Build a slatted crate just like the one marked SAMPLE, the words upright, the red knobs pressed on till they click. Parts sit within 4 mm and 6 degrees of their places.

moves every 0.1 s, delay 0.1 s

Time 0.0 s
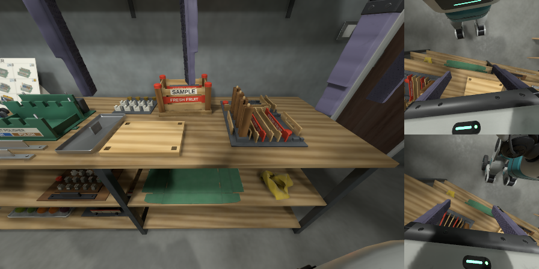C537 R565526304500600500406500466128e610483249 L479517300500600500406500466128e435476245

hold
R500498500 L500498500
R500493500e500493500 L500493500e500493500
R500487500e500486500 L500487500e499485500
R500481500e500481500 L500481500e500480500
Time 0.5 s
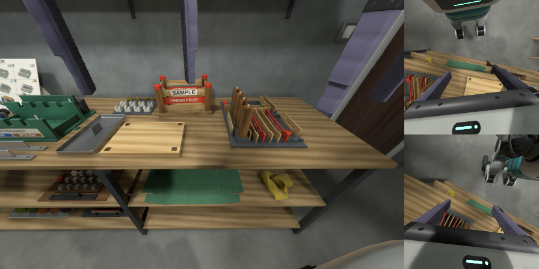C537 R565526304500600500406500466128e610483249 L479517300500600500406500466128e435476245

R500476500e499479500 L500476500e502480500
R500475500e498478500 L500474500e503480501
R500478500e499479500 L500478500e501480500
R500480500e500480500 L500481500e500480500
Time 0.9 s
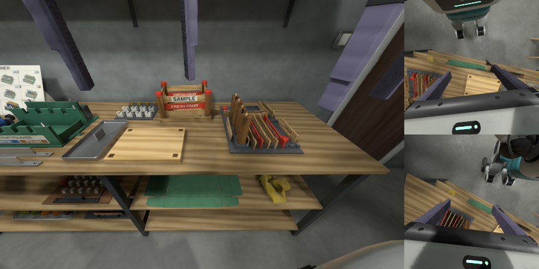C537 R565524304500600500406500466128e610483249 L479515300500600500406500466128e436476245

R500481500e500481500 L500481500e500480500
R500480500e500481500 L500480500e500481500
R500482500e501481500 L500482500e499481500
R500481500e500480500 L500481500e499480500
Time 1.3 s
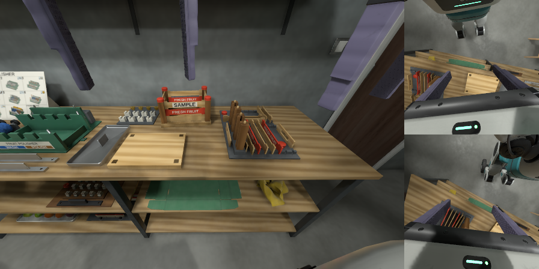C537 R565525304500600500406500466128e610483249 L479516300500600500406500466128e436476245

R500480500e500480500 L500479500e500480500
R500480500e500480500 L500480500e500480500
R500481500e500480500 L500481500e499480500
R500482500e501480500 L500482500e499480500
